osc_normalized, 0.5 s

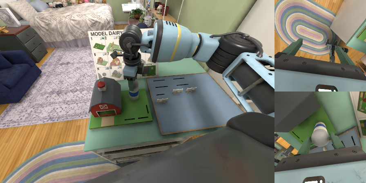R 531 -112 129, 0 0 -100, 86 -51 0, 60. L 403 397 205, 0 0 -100, 0 -100 0, 110. Base. Head -18 50. Camera 197 -24 477, 61 -20 -77, -31 -95 0

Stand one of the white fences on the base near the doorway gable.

[-0.055, -0.091, 0.278, 0.004, -0.002, 0.054, -0.10, 0.000, 0.000, 0.000, 0.000, 0.000, 0.000, -1.00, 0.000, 0.000, 0.000, 0.000, 0.000]
